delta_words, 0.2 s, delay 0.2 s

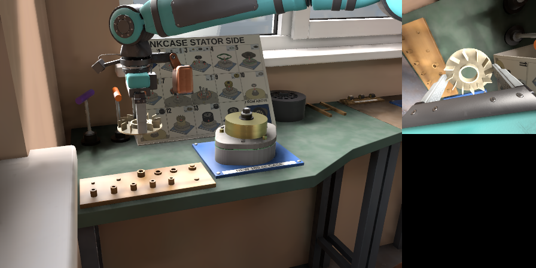R -150 293 847, 0 100 0, -25 0 97, 103. Base. Camera 396, 0 36 93, 100 1 0

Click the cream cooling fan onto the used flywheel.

R right 108 up 59 away 17 ccw 3 close 10 B500500500
